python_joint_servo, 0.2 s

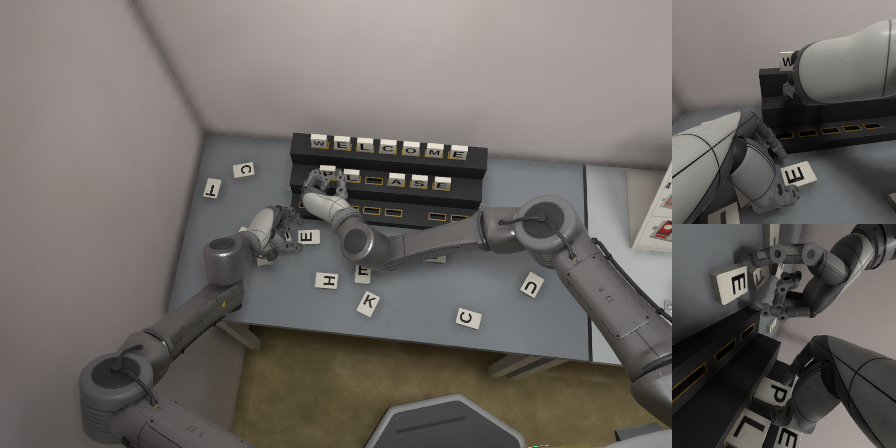R joints 73 8 -102 69 -10 -57 37, 741 165 965, 89 -31 -34, 31 95 -4, 18, tips 15 26 134, 16 72 135, 7 48 67, -11 47 60. L joints 56 66 -97 91 11 3 113, 648 255 886, -10 -54 -84, -98 17 1, 25, tips 14 -22 134, 16 -80 135, 7 -47 80, -11 -43 71. Torso joints 813. Base. Camera 198 185 2088, 35 -1 -94, -19 -98 -6
right.servo_j([1.268, 0.142, -1.775, 1.212, -0.166, -0.987, 0.638])
right.gripper.move(0.018)
right.move_thumb(0.015, 0.026, 0.134)
right.move_index(0.016, 0.072, 0.135)
right.move_middle(0.007, 0.048, 0.067)
right.move_ring(-0.011, 0.047, 0.060)
left.servo_j([0.980, 1.150, -1.696, 1.587, 0.189, 0.054, 1.964])
left.gripper.move(0.025)
left.move_thumb(0.014, -0.022, 0.134)
left.move_index(0.016, -0.080, 0.135)
left.move_middle(0.007, -0.047, 0.080)
left.move_ring(-0.011, -0.043, 0.071)
torso.move(0.813)
base.move(0.000, 0.000, 0.000)

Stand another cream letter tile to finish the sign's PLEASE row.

right.servo_j([1.262, 0.139, -1.774, 1.200, -0.166, -0.975, 0.642])
right.gripper.move(0.002)
right.move_thumb(0.014, 0.034, 0.132)
right.move_index(0.017, 0.064, 0.133)
right.move_middle(0.007, 0.048, 0.068)
right.move_ring(-0.011, 0.046, 0.060)
left.servo_j([0.943, 1.123, -1.665, 1.571, 0.184, 0.039, 1.949])
left.move_index(0.016, -0.079, 0.135)
left.move_middle(0.006, -0.047, 0.080)
left.move_ring(-0.011, -0.044, 0.071)
